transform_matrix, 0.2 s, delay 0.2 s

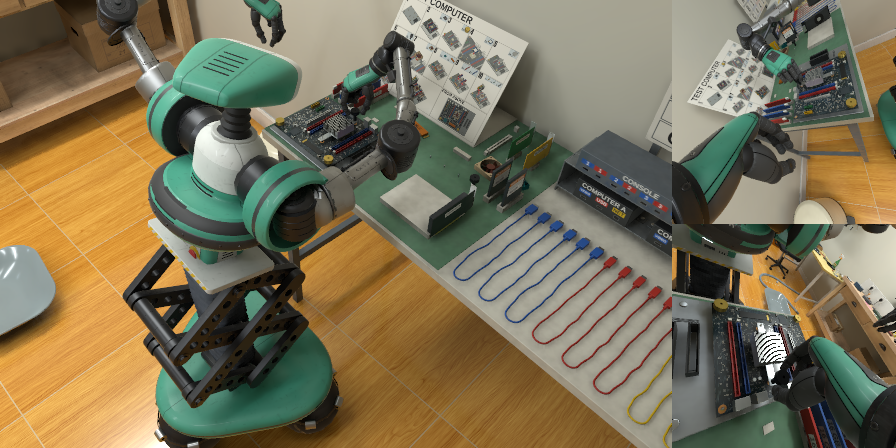R 520 62 916, -1 1 -100, -77 64 1, 12, tips 15 29 124, 15 69 125, 6 44 74, -10 40 66, -21 39 59. L 455 364 1025, 1 0 -100, -49 87 0, 13, tips 15 -33 125, 24 -61 126, 7 -61 126, -10 -41 66, -21 -39 59. Base. Camera -416 -951 1964, 44 51 -74, 76 -65 -1
right matrix: -0.644 -0.765 -0.008 0.520 -0.765 0.644 0.006 0.062 0.000 0.010 -1.000 0.916; gripper: 0.012; thumb: 0.015 0.029 0.124; index: 0.015 0.069 0.125; middle: 0.006 0.044 0.074; ring: -0.010 0.040 0.066; little: -0.021 0.039 0.059
left matrix: -0.871 -0.491 0.010 0.455 -0.491 0.871 0.001 0.364 -0.009 -0.004 -1.000 1.025; gripper: 0.013; thumb: 0.015 -0.033 0.125; index: 0.024 -0.061 0.126; middle: 0.007 -0.061 0.126; ring: -0.010 -0.041 0.066; little: -0.021 -0.039 0.059
base: 0.000 0.000 0.000

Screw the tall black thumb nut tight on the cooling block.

right matrix: -0.721 -0.693 -0.008 0.521 -0.693 0.721 0.004 0.061 0.003 0.008 -1.000 0.916; gripper: 0.009; thumb: 0.015 0.032 0.124; ring: -0.010 0.040 0.065
left matrix: -0.871 -0.491 0.010 0.455 -0.491 0.871 0.000 0.364 -0.009 -0.005 -1.000 1.025; gripper: 0.014; thumb: 0.015 -0.032 0.125; middle: 0.007 -0.060 0.126; little: -0.021 -0.040 0.059
